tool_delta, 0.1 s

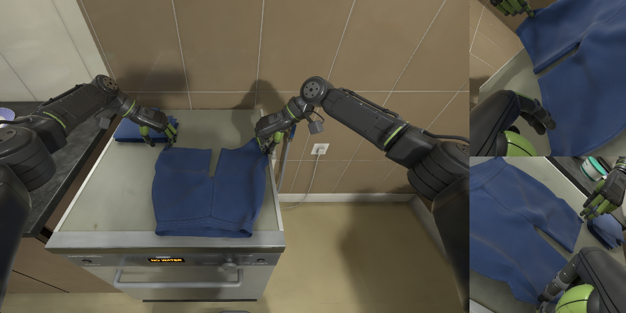R 98 456 463, 0 100 4, -100 0 3, 0, tips 14 39 125, 17 52 126, 6 45 63, -10 43 56, -22 42 51. L -247 478 521, 0 100 7, -100 0 -7, 44, tips 15 -17 125, 24 -74 126, 6 -78 126, -10 -40 66, -21 -39 59. Base. Head 0 46. Camera 529, 0 72 69, 100 0 0

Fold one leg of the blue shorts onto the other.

R500500500t507541477i509461475m500500500r500500500l501499500 L500501502500500500492t500498500i500505500m500505500r500500500l501500499 B500500500
